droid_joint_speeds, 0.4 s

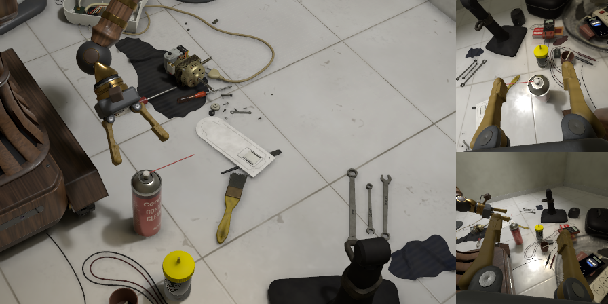R joints 77 38 35 99 77 -50 8, 384 -81 423, 34 93 -15, 86 -37 -36, 100. L joints 8 55 104 105 132 -56 -66, 333 288 282, 83 2 -55, 3 -100 0, 100. Torso joints 34. Camera 1087 -131 1371, -47 41 -78, 58 81 8

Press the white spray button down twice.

[0.00, 0.00, 0.00, 0.00, 0.00, 0.00, 0.00, 0.00, 0.07, -0.07, 0.00, -0.12, 0.05, 0.07, 0.00, 0.55, 0.000]
